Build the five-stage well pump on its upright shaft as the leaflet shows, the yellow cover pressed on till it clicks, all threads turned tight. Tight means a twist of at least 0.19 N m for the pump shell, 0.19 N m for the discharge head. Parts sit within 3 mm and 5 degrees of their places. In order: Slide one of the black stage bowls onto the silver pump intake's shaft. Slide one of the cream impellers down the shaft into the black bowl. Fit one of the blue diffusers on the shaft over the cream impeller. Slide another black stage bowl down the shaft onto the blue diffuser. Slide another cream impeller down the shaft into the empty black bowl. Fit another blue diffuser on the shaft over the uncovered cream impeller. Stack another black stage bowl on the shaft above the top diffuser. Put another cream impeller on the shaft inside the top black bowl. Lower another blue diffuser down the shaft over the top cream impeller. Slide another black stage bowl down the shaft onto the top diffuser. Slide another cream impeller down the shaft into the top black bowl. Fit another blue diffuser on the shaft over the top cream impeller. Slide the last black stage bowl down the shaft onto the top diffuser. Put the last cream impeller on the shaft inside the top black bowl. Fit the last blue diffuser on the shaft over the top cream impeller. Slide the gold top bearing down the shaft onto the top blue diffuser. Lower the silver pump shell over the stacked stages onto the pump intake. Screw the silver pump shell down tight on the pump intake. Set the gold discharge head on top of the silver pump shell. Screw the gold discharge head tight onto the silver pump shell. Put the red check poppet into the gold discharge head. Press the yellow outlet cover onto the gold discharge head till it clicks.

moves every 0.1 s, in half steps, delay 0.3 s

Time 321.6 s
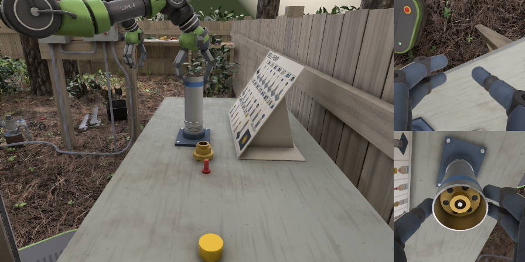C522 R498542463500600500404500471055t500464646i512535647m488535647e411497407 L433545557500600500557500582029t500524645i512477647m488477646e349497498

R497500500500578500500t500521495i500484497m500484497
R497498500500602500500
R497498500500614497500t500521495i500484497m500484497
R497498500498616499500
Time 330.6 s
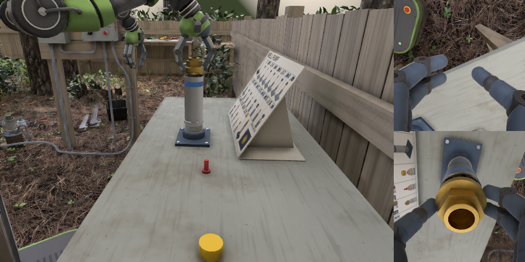C522 R498533463500600500402500481051t500467645i512535647m488534646e413497409 L433545557500600500557500582029t500524645i512477647m488477646e349497498

R498502499500506500500
R498500499500534500500
R498498499498566499500
R498498499498590499500
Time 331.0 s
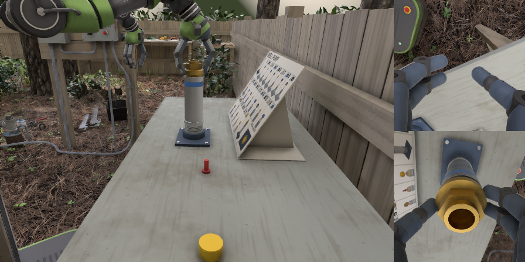C522 R498535463500600500402500482051t500467645i512535647m488534646e413497409 L433545557500600500557500582029t500524645i512477647m488477646e349497498

R498496499500598497500
R498496499501600498500
R497496500500600500500
R499496502500602500500
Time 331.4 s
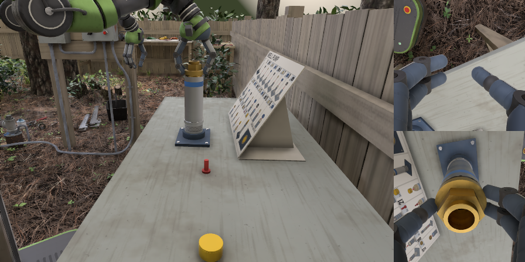C522 R498535463500600500402500520051t500467645i512535647m488534646e415497411 L433545557500600500557500582029t500524645i512477647m488477646e349497498

R499496502498596499500
R499496502498568499500
hold
hold
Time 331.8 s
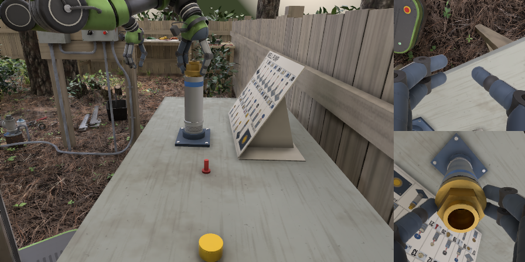C522 R498535463500600500431500573051t500467645i512535647m488534646e421495418 L433545557500600500557500582029t500524645i512477647m488477646e349497498

hold
hold
R500498500t500509498i500493499m500493499
R499496502t500499500i500499500m500499500
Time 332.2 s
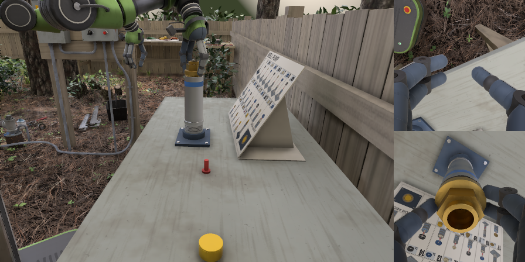C522 R498535463501600499449501586051t500466645i512535646m488534646e425494421 L433545557500600500557500582029t500524645i512477647m488477646e349497498

Rt500499500i500501500m500501500
R499494502502496501500t500498500i500503500m500503500
R497490500503486505500t500497500i500504500m500504500
R494488498507474511500t500492500i500508500m500508500
R491486498508466512500t500482500i500515500m500515500
R491484498510462513500t500482500i500517500m500518500
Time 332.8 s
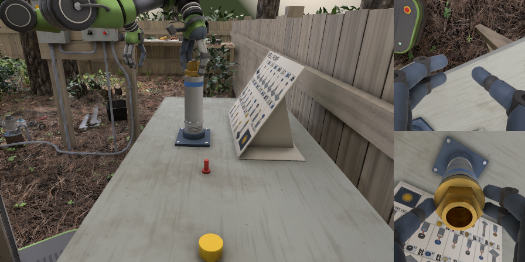C522 R498534463501600500449501586055t500463645i512536647m488535646e425494421 L433545557500600500557500582029t500524645i512477647m488477646e349497498

R491484498510460513500i500512500m500513500
R493484499510460513500t500495500
R493484499510460513500
R492484501510462513500
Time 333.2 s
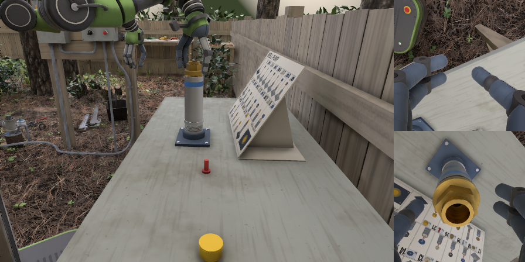C522 R497532463493600504433492573089t500446645i512552647m488552647e424494420 L433545557500600500557500582029t500524645i512477647m488477646e349497498

R491484498511462514500
R490484500511462514500
R491484498510462513500
R492484501510462513500
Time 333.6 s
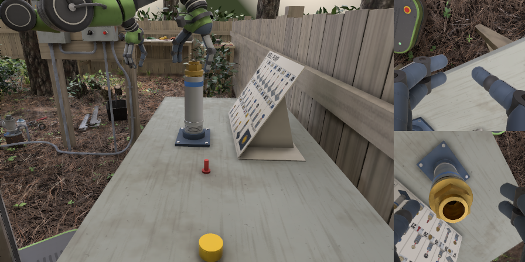C522 R495529464483598507418482555096t500443645i512555647m488555647e424494418 L433545557500600500557500582029t500524645i512477647m488477646e349497498

R492484501510462513500
R490484500510464513500
R485490493507474508500
R479494485
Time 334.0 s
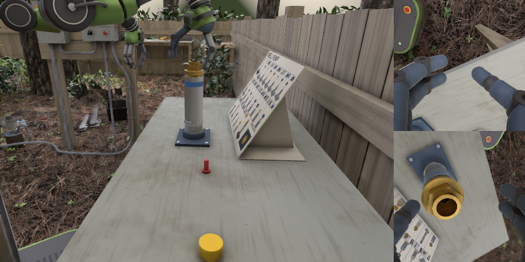C522 R494527464473596508410472533096t500443645i512556647m488555647e425494418 L433545557500600500557500582029t500524645i512477647m488477646e349497498

R474498479
R470498473
R466498475
R461500481
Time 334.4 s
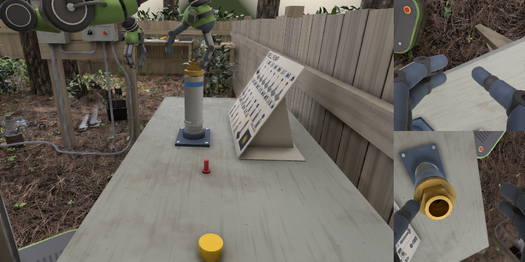C522 R491525462467594507408467519096t500442645i512556647m488555647e425494417 L433545557500600500557500582029t500524645i512477647m488477646e349497498

R459500493t500503501
R456500503t500504501
R459500516t500505501
R464500525
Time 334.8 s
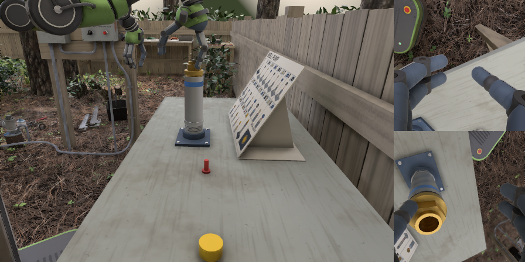C522 R486525459467594507408467519098t500440645i512556647m488555647e420496413 L433545557500600500557500582029t500524645i512477647m488477646e349497498

R472500534t500505501
R483498540t500503500
R494500542
R506500543502498501500
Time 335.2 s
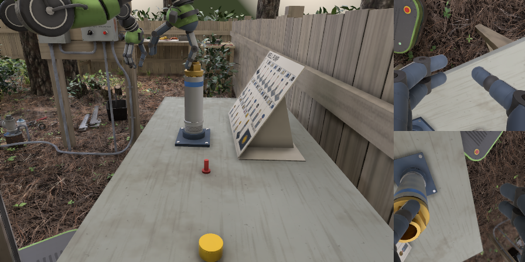C522 R479525461467594507408467519095t500444646i512556647m488555647e416496411 L433545557500600500557500582029t500524645i512477647m488477646e349497498

R517500539t500497500
R524500534t500496500
R531498525t500494499
R537498517
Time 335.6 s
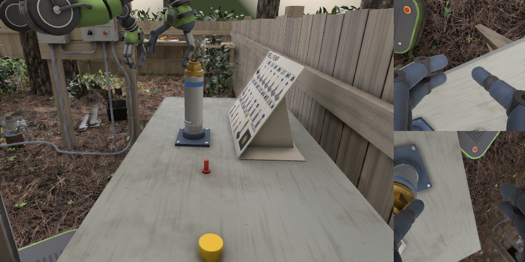C522 R478525468467594507408466519091t500448646i512556647m488555647e418496414 L433545557500600500557500582029t500524645i512477647m488477646e350497498

R542498506t500493499
R542500493t500493499
R539500480t500493499
R532500470t500494499
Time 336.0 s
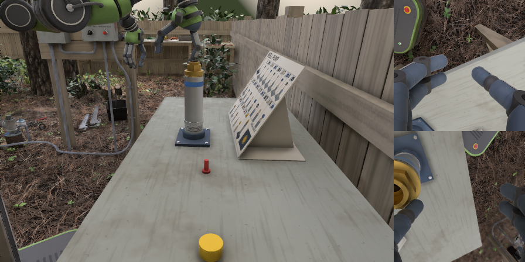C522 R483525473466594507408466518092t500447646i512556647m488555647e423495418 L433545558500600500557500582029t500524645i512477647m488477646e349497498

R525500463
R514498460
R503498458
R494498459t500501500
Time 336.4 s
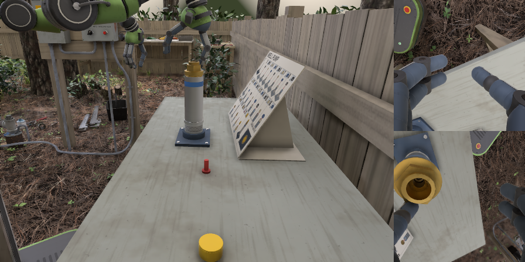C522 R490526470466594507408466518098t500440645i512556647m488555647e426494419 L433545558500600500557500582029t500524645i512477647m488477646e349497498

R485500462t500503501
R478500467t500504501
R475500474t500504501
R475500483
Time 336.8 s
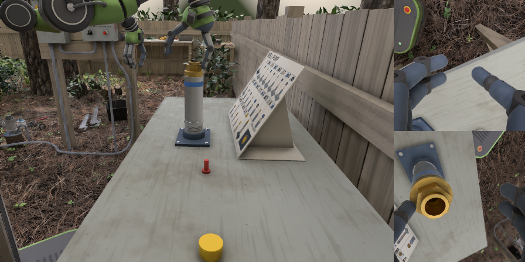C522 R491526463467594507408466518100t500438645i512556647m488555647e425494417 L433545557500600500557500582029t500524645i512477647m488477646e349497498

R482500491t500504501
Rt500505500
hold
Rt500505500
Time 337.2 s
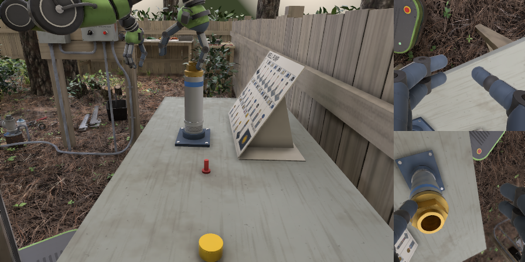C522 R487526459467594507408466518099t500440645i512556647m488555647e421496414 L433545557500600500557500582029t500524645i512477647m488477646e349497498

R497498500
Rt500504501
Rt500504501
R494496501
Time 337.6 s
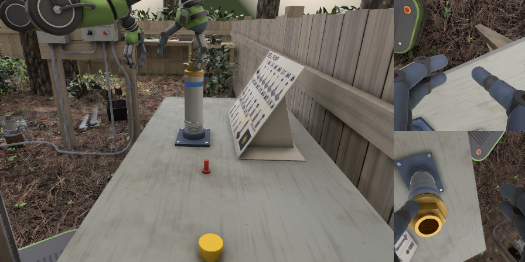C522 R486526458467594507408466518097t500442645i512556647m488555647e420496413 L433545557500600500557500582029t500524645i512477647m488477646e349497498

R487496500
R479498501t500504501
R469498506
R464498512
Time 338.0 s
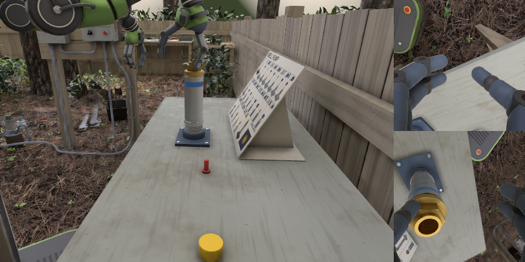C522 R486526458467594507408466519096t500443645i512556647m488555647e420496413 L433545557500600500557500582029t500524645i512477647m488477646e349497498

R464498519
R469498529
R478498536
R487500541t500501500
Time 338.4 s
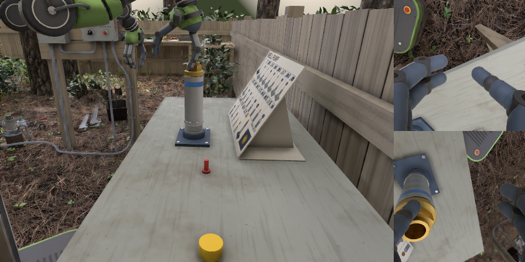C522 R481526459467594507408466519094t500444646i512556647m488555647e418496412 L433545557500600500557500582029t500524645i512477647m488477646e349497498

R497500542t500499500
R509498540t500497499
R518498535t500496499
R526498531t500495499
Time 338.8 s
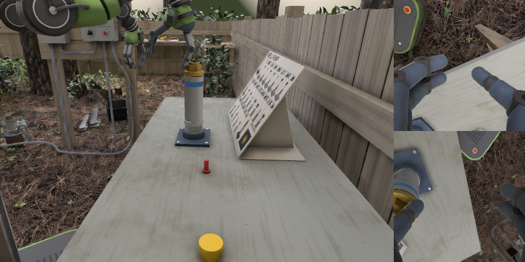C522 R478526465467594507408466519091t500448646i512556647m488555647e417496413 L433545557500600500557500582029t500524645i512477647m488477646e349497498

R534500522t500494499
R538500513t500493499
R541500500t500493499
R542500490t500492499
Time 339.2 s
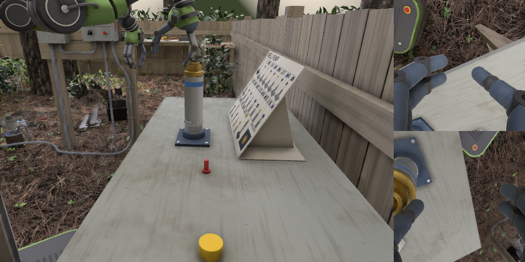C522 R481526471467594507408466519091t500447646i512556647m488555647e421495417 L433545558500600500557500582029t500524645i512477647m488477646e349497498

R536500478t500493499
R530500470
R520498462
R511498460
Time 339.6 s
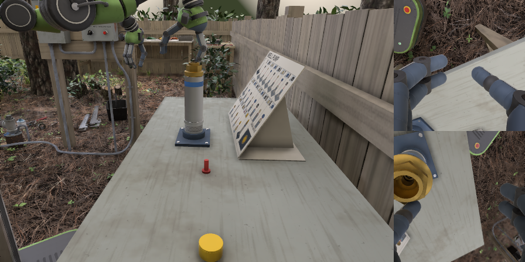C522 R487526472466594507408466518096t500443645i512556647m488555647e425494420 L433545558500600499557500582029t500524645i512477647m488477646e349497498

R500498459t500501500
R491498460
R482500462t500503501
R477500468t500504501
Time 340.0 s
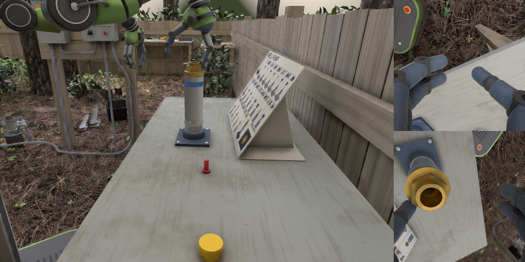C522 R491526466467594507408466518101t500438645i512556647m488555647e426494418 L433545557500600500557500582029t500524645i512477647m488477646e349497498

R469500475
R464500484t500504501
R458500494t500505501
R458498504
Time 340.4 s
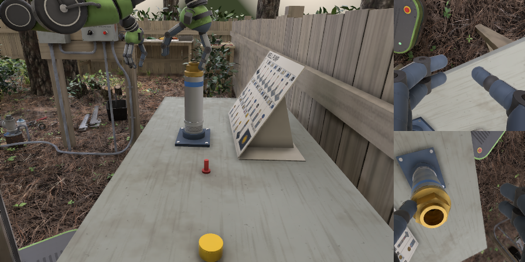C522 R489526460467594507408466518099t500439645i512556647m488555647e423495415 L433545557500600500557500582029t500524645i512477647m488477646e349497498

R459498516t500506501
R464498525
R475500534t500505500
R484500539
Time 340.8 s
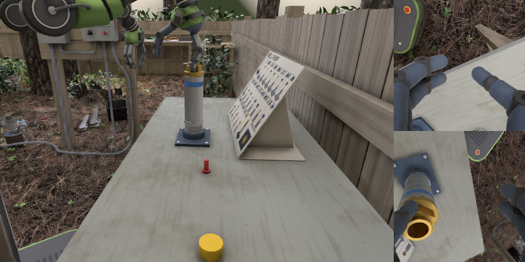C522 R482526459467594507408466519097t500441645i512556647m488555647e418496412 L433545557500600500557500582029t500524645i512477647m488477646e349497498

R494500542
R504498542t500499500
R514498540t500497500
R522498533t500495500
